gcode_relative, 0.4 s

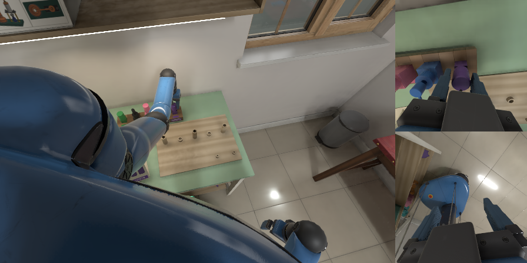R 230 -235 131, 0 0 -100, -8 -100 0, 94. L 576 483 101, 0 0 -100, 42 -91 0, 44. Base. Head 30 59. Camera 88 34 891, 44 26 -86, 50 -87 0

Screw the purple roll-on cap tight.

T2 G91 G1 X0.0 Y0.0 Z0.6 A0.3 B0.2 C44.7 S43.9
